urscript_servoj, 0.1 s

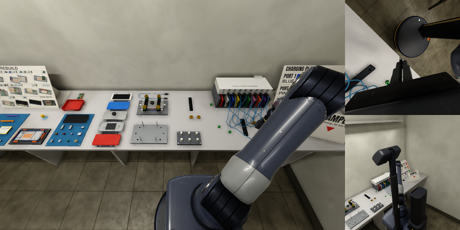R joints 44 51 80 -1 71 70, 354 -296 881, -28 24 -93, -86 36 36, 6. Torso joints 523. Base. Head 0 52. Camera 16 152 1541, 61 0 -79, 0 -100 0
servoj([0.7755, 0.8922, 1.3880, -0.0261, 1.2437, 1.2300])
rq_move(242)
set_torso([0.523])
set_base([0.000, 0.000, 0.0000])
set_head([-0.0002, 0.9086])

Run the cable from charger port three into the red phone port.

servoj([0.6531, 0.7949, 1.4635, -0.2025, 1.0817, 1.1525])
rq_move(255)
set_head([-0.0029, 0.9059])
